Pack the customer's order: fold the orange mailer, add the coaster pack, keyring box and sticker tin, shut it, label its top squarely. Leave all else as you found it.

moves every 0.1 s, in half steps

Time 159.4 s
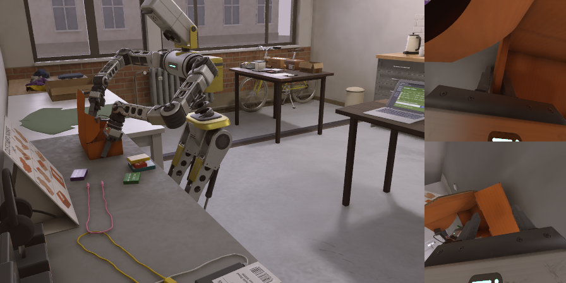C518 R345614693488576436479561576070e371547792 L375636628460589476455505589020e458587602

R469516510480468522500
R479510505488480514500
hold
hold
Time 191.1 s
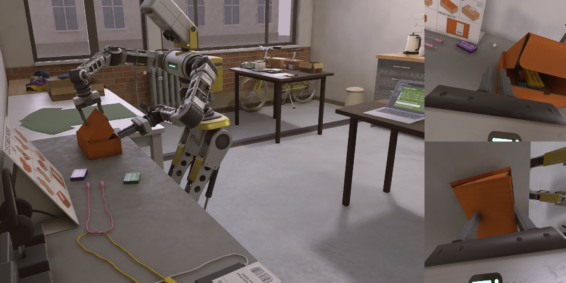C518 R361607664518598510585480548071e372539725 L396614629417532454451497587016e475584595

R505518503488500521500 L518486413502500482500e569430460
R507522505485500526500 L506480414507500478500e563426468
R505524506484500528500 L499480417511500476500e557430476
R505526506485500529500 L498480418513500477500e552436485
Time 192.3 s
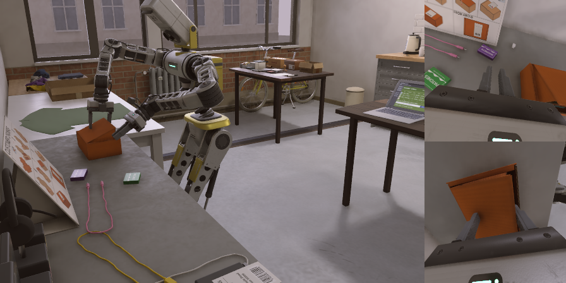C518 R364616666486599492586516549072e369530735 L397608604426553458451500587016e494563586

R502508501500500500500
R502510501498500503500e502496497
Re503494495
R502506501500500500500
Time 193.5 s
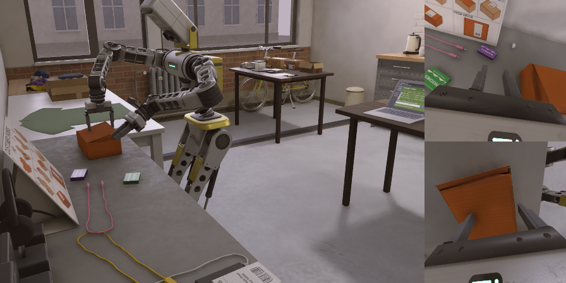C518 R366617667503600501587497549095e369534733 L397608604426553458451500587034e494563586

R505508503513500477500
R503508502511500481500 L503500502502498497500
R502510504509500487500 L522494507514498480500
R502510504506500492500 L543486515524498461500
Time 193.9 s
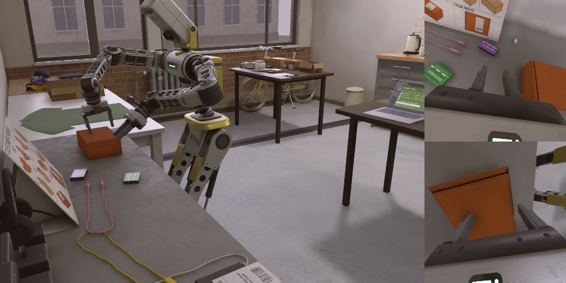C518 R366618667513599507586485548095e369539730 L400608605432563461450499587034e495562586

R502508504503500495500 L556480521528498452500
R502500504 L558480525532498449500
R502470511502498497500 L559478524532496449500
R500440524501492498500 L559476524531496448500
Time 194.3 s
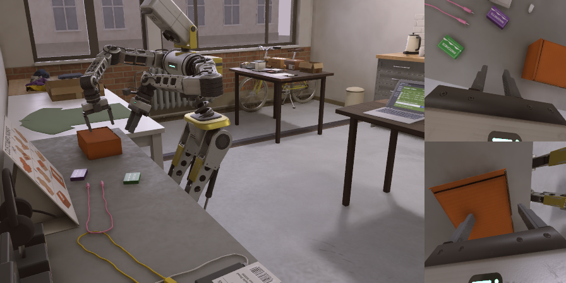C518 R366614669515599508585483549095e369538731 L413603610462590478448499585034e496555585

R496440548498470503500 L560474526531498448500
R495464571495448507500 L556476524529498454500
R493480588494438508500 L535484517518500471500e489486498
R493484595494436508500 L513494506508500488500
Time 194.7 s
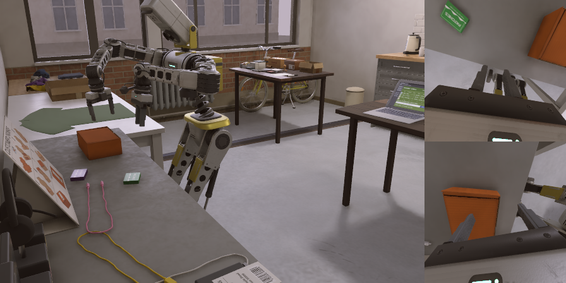C518 R365606685506599508561490579095e367530746 L422599615487599494447498585034e493551585

R493484595496438509500
R494484593496438509500e506482601
R494484593494438508500e514486607
R494484593494438508500
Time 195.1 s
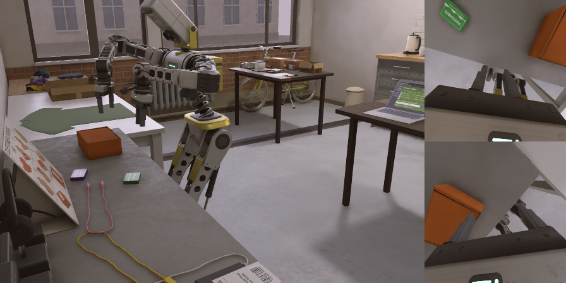C518 R364602705496600504519497598095e368526769 L422599615487599494447498585034e493551585

R494486593496436509500
R494486593496436509500
R495484591496438509500
R497486585496442509500
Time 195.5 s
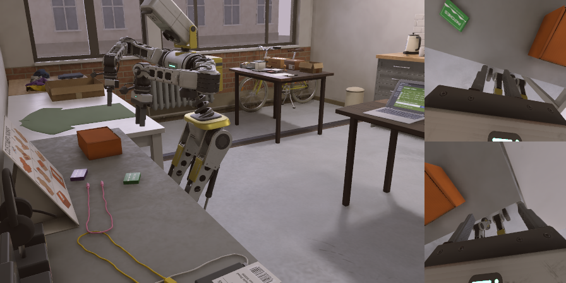C518 R363599725488599496472501596095e376531795 L422599615487599494447498585034e493551585

R498492552497464505500
R499498519
R499500502503498499500
hold
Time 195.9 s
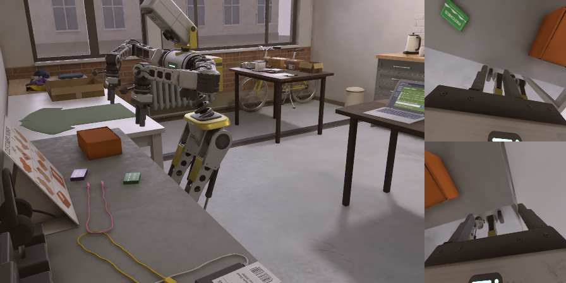C518 R363598730487599494462501592095e381535804 L422599614487599494447498585034e493551585

hold
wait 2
B500500502
B501500506
B502500512
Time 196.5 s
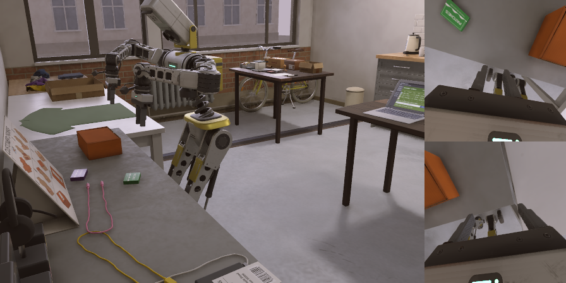C518 R362598729488599494461501592095e380534803 L423599614487599494446498584034e494551585

B502500519
B503500526
R501500498 B504500533
R499500497 B505500539
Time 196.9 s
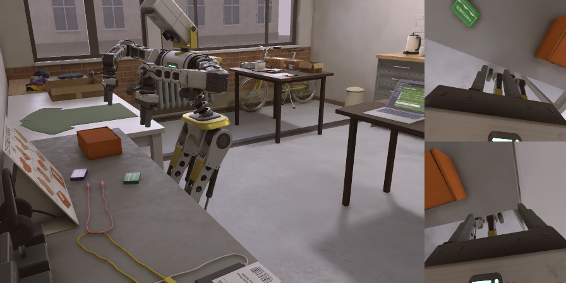C518 R361598720488599493454501589095e372534795 L429599610488599493440498580034e502551586

R499500497 L501500498 B505500544
B506501550
B507501555
B507500560
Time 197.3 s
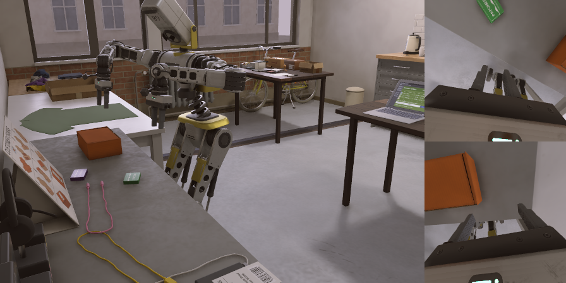C518 R359598701489599491442501581095e359534777 L443599603489599491429498570034e519551590

B508500565
R500500500 B508501569
B509501572
B509500576
